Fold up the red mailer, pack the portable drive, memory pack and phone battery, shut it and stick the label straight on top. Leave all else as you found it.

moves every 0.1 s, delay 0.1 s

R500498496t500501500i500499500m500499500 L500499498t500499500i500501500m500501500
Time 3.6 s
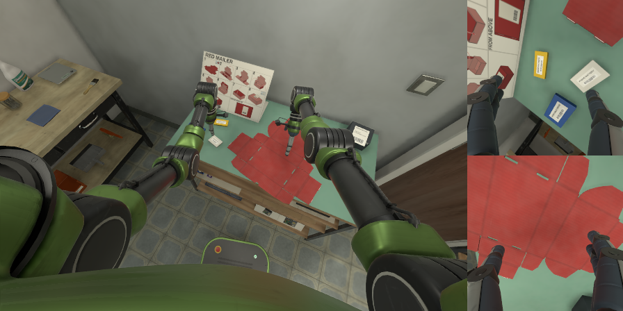C560 R566697384500600500517500599126t500425646i512574647m488574647e562611320 L474696416508588547485548413126t500575645i512426647m488426647e457634320

R501502499504498503500t500509500i500491500m500491500 L500502497502504498500t500491500i500509500m500509500
R503509502509494507500t500512500i500488500m500488500 L499505494505510496500t500488500i500512500m500512500
R505512505515489510500t500511500i500489500m500489500 L498509490508517494500t500489500i500511500m500511500
R508508510519486511500t500510499i500490499m500490499 L498509486510522493500t500489500i500511500m500511500
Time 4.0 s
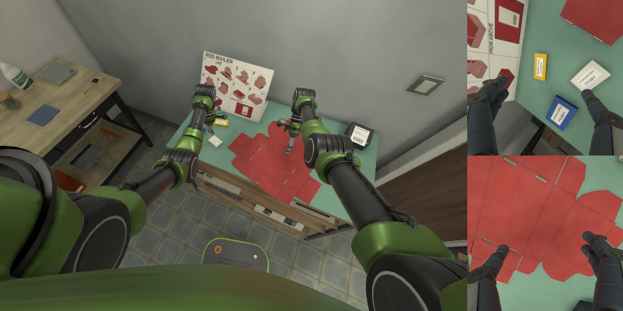C560 R567699385495600506513495599112t500435646i512564647m488564647e563614317 L474698415514586549480551416113t500566646i512436647m488436647e456635318

R509502511522483512500t500511500i500489500m500489500 L497508481513526493500t500489500i500511500m500511500
R511500510525480512500t500511500i500489500m500489500 L496504475515530494500t500489500i500511500m500511500
R512500504528476511500t500512500i500488500m500488500 L494502466518533495500t500489500i500511500m500511500
R514501495531473509500t500511500i500489500m500489500 L493501459520537497500t500489500i500511500m500511500
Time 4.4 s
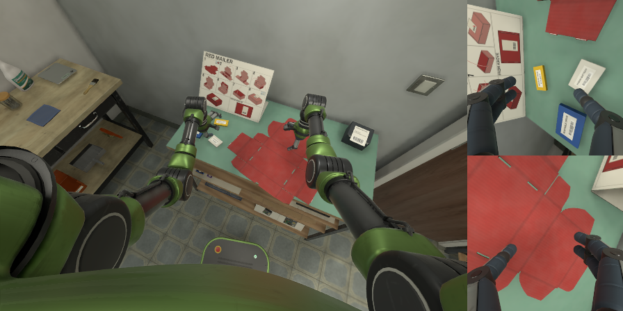C560 R569701390477593529494469595087t500447646i512552647m488552647e566627307 L473700409538576553460565436088t500553646i512448647m488448647e451645306

R513500483534470505500t500511500i500489500m500489500 L491501450522538500500t500489500i500511500m500511500
R513501470535467501500t500511500i500488500m500488500 L490500445523539503500t500489500i500512500m500512500
R510500458534466496500t500512500i500488500m500488500 L489498442523537506500t500489500i500512500m500512500
R508500448533466492500t500512500i500488500m500488500 L488495442522535508500t500488500i500512500m500512500
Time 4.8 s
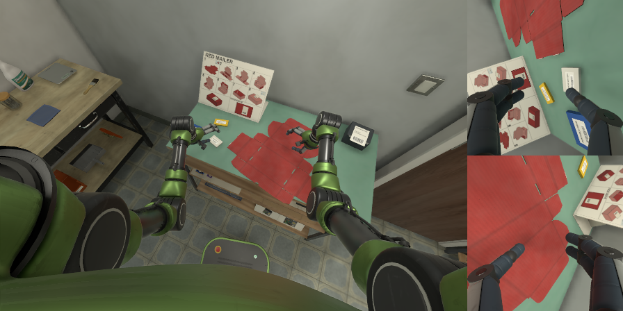C560 R573701386459577549470438572065t500459646i512540647m488540647e568643287 L471700394560563549442576472066t500542646i512459647m488459647e446654285

R505500442530469488500t500512500i500488500m500488500 L488493446520530510500t500488500i500512500m500512500
R503501440527471486500t500506499i500495499m500495499 L489492452518526511500t500494499i500504499m500504499
R501500442523475484500t500518494i500485496m500485496 L490492458515522511500t500482494i500514496m500514496
R499499446520478484500t500506498i500495499m500495499 L491492464513519510500t500495499i500504499m500504499
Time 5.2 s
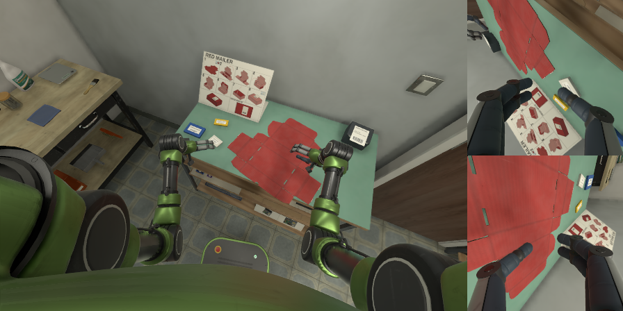C560 R575701368446563556441424527038t500472646i512527647m488527647e563656261 L467698376570560539431570517040t500529646i512472647m488472647e446658265

R498493451516482484500t500516495i500488497m500488497 L493494474509513507500t500485495i500512497m500512497
R498485456514484485500t500494503i500504502m500504502 L496496485505507504500t500504503i500497502m500497502
R498483468510489488500 Lt500506503i500497502m500497502
R499489482 Lt500509503
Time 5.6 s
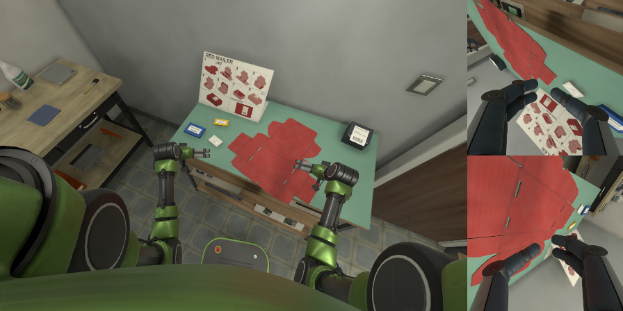C560 R575698350444561556424435495017t500484642i512518644m488518644e555659240 L465696366571562534429560538019t500517642i512481644m488481644e446658255

hold
hold
L500500500
hold
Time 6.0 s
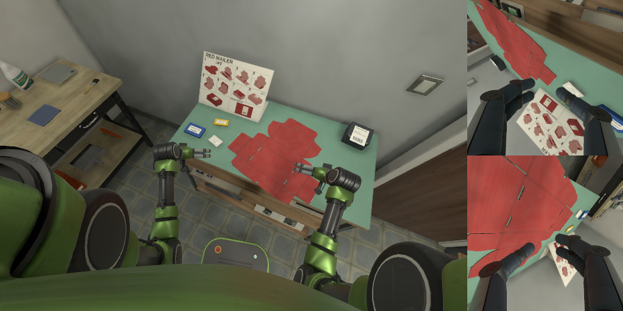C560 R575696346445562556421440488032t500475645i512524647m488524647e553658235 L465696366571562534429560538033t500526645i512476647m488476647e446658254

hold
R500499498
R500498498 L500499498
R500499498 L500499498
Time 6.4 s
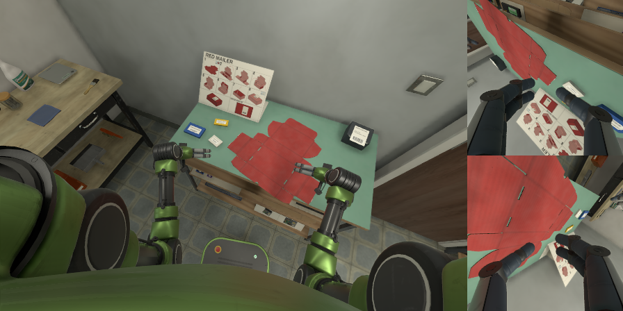C560 R575696346445562556421440488032t500475645i512524647m488524647e553658235 L465696366571562534429560538033t500526645i512476647m488476647e446658255

hold
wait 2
R499498499 L499498499
R499493499e500494501 L499493499e500494500
R500486499e500486501 L500486499e500486500
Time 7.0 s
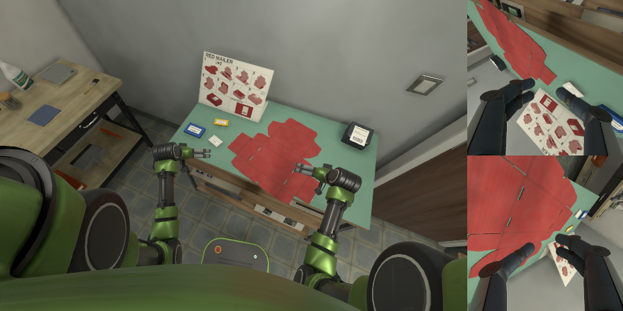C560 R575696345445562556421440488032t500475645i512524647m488524647e553658235 L464696365571562534429560538033t500526645i512476647m488476647e446658254

R500480499e500480501 L500480499e500479500
R500480499e500480501 L500480499e500480500
R500486499e500486501 L500486499e500486500
hold
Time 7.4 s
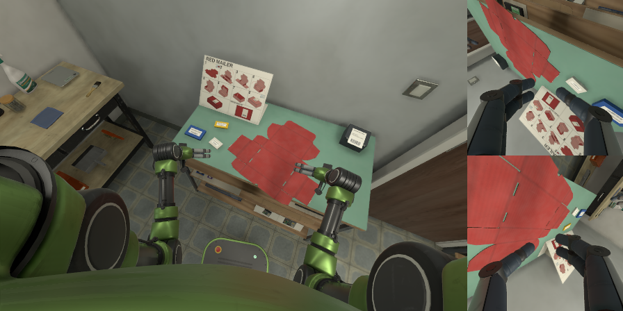C560 R575696345445562556421440488032t500475645i512524647m488524647e553659235 L464696365571562534429560538033t500526645i512476647m488476647e446659254

L500498499
hold
hold
B501501498
B505503487
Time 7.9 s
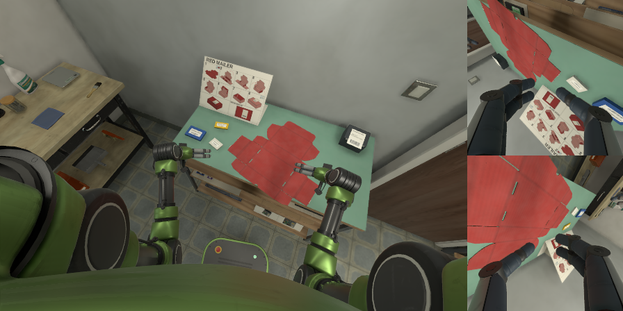C560 R575696345445562556421440488032t500475645i512524647m488524647e553658235 L464696365571562534429560538033t500526645i512476647m488476647e446658254

B512507469
R499500500 B520511452
B525513441
B526514437
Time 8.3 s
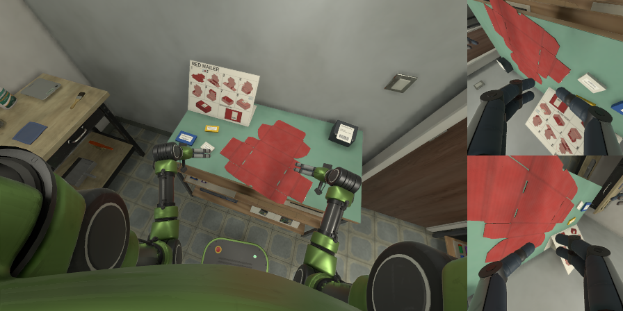C560 R575695346445562556421440488032t500475645i512524647m488524647e553658237 L464695366571562534429560538033t500526645i512476647m488476647e446659254

B524513441
B519511453
L501498496501500500500 B512506470
hold
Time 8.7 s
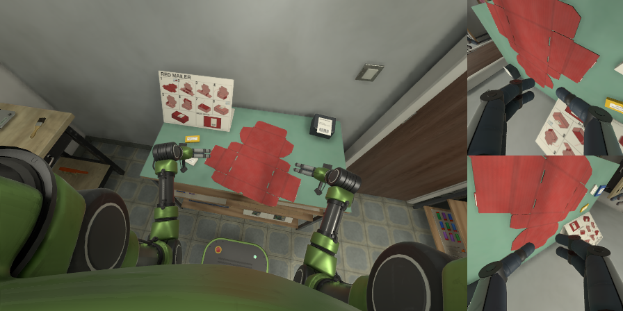C560 R575696344445562556421440489032t500475645i512524647m488524647e554658233 L465696364571562533429560538033t500526645i512476647m488476647e447658251

hold
hold
hold
hold
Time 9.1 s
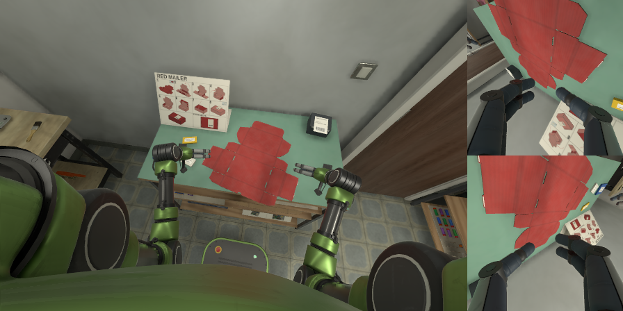C560 R575695345445562556421440488032t500475645i512524647m488524647e552658236 L464696365571562534429559538033t500526645i512476647m488476647e446658255

L499501502
hold
hold
hold
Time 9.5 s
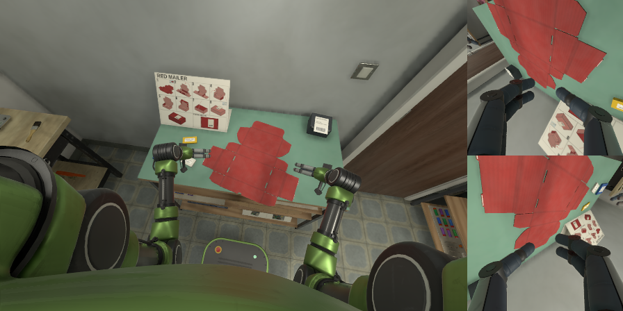C560 R575696345445562556421440488032t500475645i512524647m488524647e553658234 L465696365571562534429560538033t500526645i512476647m488476647e447658254

hold
hold
hold
R502513505500503500500 L505511515500503500500
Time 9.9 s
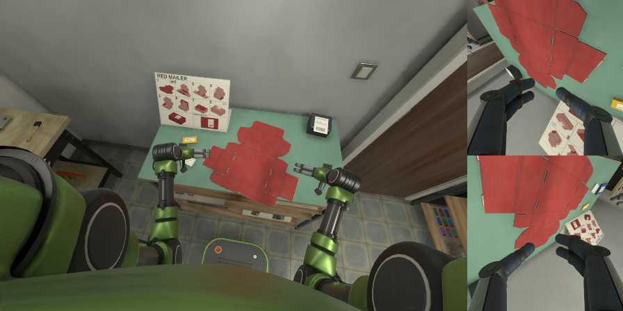C560 R575696345445562556421440488032t500475645i512524647m488524647e553658235 L464696365571562534429560538033t500526645i512476647m488476647e446658254

R505527510500507500500 L511523530500506500500
R507538513500510500500 L515531542500508500500
R508540515500510500500 L516533544500508500500
R507540514500510499500 L516533544500508500500
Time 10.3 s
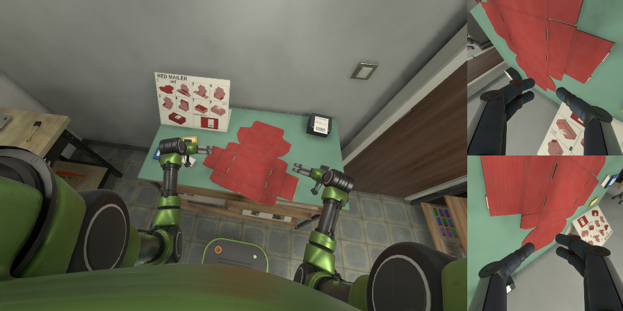C560 R577705349450562560420440495032t500475645i512524647m488524647e553658236 L468704376573562529432560543033t500526645i512476647m488476647e446658264

R507539513500510499500 L516532543500508500500
R507539512500510499500 L516532543500509500500
R507536512500509500500 L515531542501508501500
R504528508500507500500 L513530538501507501500
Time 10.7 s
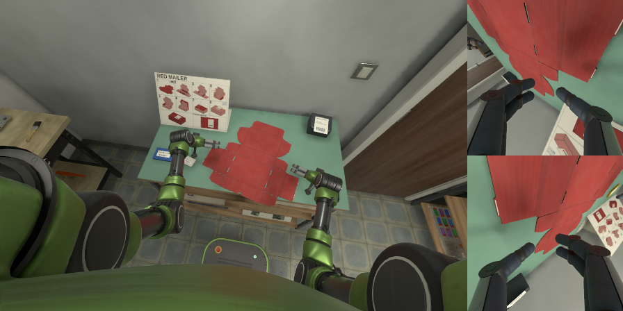C560 R579719354457562566420440504032t500475645i512524647m488524647e555659239 L474716391576561520438560550033t500526645i512476647m488476647e445655283

R502519504 L511528531500506501500
R500512500 L507523518
R500510498 L503517507
R500509498 L500514499
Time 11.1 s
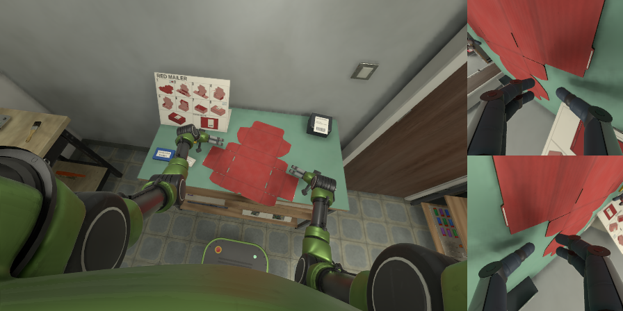C560 R580727355460562567420440508032t500475645i512524647m488524647e556658242 L478726401577562515441560554033t500526645i512476647m488476647e446647302

R500509497 L499512498
R500507498 L499509498
hold
hold
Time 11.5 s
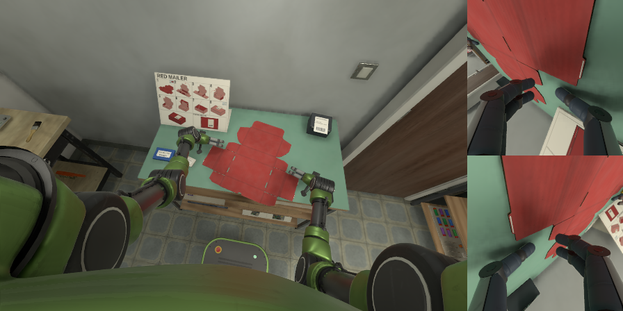C560 R580729356461562568420441508031t500476645i512524647m488524647e557658243 L478729402577562516441560554031t500524645i512476647m488476647e446645306

Rt500498501 L500501498500500500500t500502501
Rt500497501
Lt500503501
R497500497t500496501 L499500495t500504501
R496499495500499500500t500495501 L498499492
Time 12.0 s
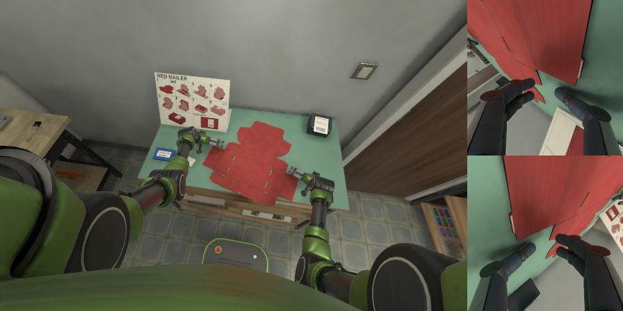C560 R581730356461562568420441508030t500477645i512524647m488524647e557658243 L478730402577562516441559554031t500524645i512476647m488476647e446645306

R496499495500496500500 L495499485500498500500t500504501
R497499497500493500500 L493499478500495500500t500504501
R498500500500492501500t500496501 L492500473500493500500t500504501
R499500501500491501500 L492500472499493500500
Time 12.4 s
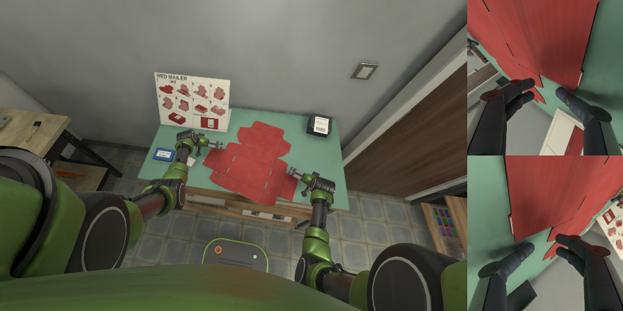C560 R580729355459562566419441505033t500474645i512524647m488524647e556658242 L476729398576562518440559553032t500525645i512476647m488476647e445649299

R499500502500490500500 L492500472499493500500
R499500502500490500500 L492501472499493500500
R499501503500490500500 L492501472500493500500
R499501502500490500500t500498500 L492501472500493499500
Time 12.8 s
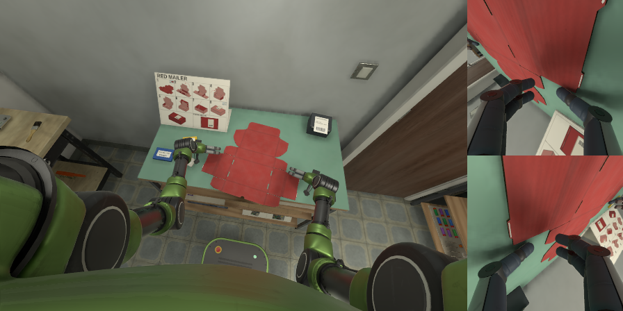C560 R579729356450562561420441494033t500474646i512524647m488524647e558658246 L473729388574562525434559547034t500526646i512476647m488476647e445654286

R498500502500490500500 L491501472499493499500
R498500502500491500500 L491501472499493500500t500502500
R498500500499494501500 L491501472499493500500
R499500497 L492501472500493500500t500501500
